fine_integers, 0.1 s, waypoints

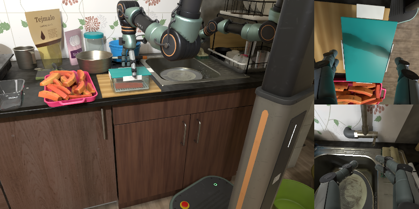R 629 -327 939, 81 -16 -56, -19 -98 0, 40, tips 0 -29 145, 12 28 146, -12 28 146. L 436 251 922, 0 0 -100, -96 29 0, 126, tips 0 75 145, 12 -74 147, -12 -74 146. Base. Camera -392 734 1238, 70 -54 -46, -60 -80 3
62850,-32708,93905,26858,-2582,14305,3981,0,-2911,14518,1152,2793,14640,-1152,2766,14649,43551,25098,92168,-18734,25191,-25,12610,0,7512,14525,1151,-7396,14696,-1151,-7373,14643,0,0,0

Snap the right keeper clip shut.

62873,-32729,93873,26852,-2579,14309,3996,0,-2923,14515,1152,2719,14628,-1152,2791,14650,43392,24647,93180,-22411,21728,91,12610,0,7519,14519,1151,-7387,14703,-1152,-7389,14632,36,11,-2
